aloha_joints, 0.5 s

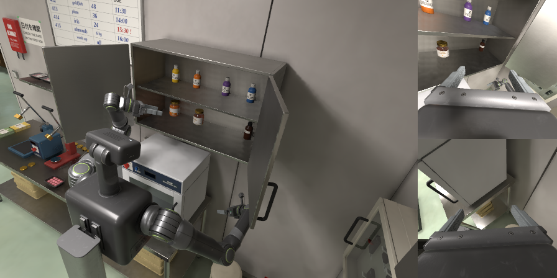R joints 27 36 69 83 -83 121, 606 -322 1105, 30 72 -62, 84 -50 -18, 110. L joints 92 31 120 68 -108 52, 454 78 1703, 69 -68 -25, -64 -73 22, 102. Torso joints 945. Camera -401 -579 2194, 79 34 -51, 45 -89 10
[1.601, 0.536, 2.092, 1.194, -1.885, 0.907, 0.93, 0.470, 0.636, 1.205, 1.451, -1.446, 2.107, 1.00, 0.945]

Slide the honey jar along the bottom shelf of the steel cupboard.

[1.389, 0.388, 1.945, 0.938, -1.808, 0.662, 0.93, 0.469, 0.637, 1.207, 1.452, -1.446, 2.107, 1.00, 0.945]
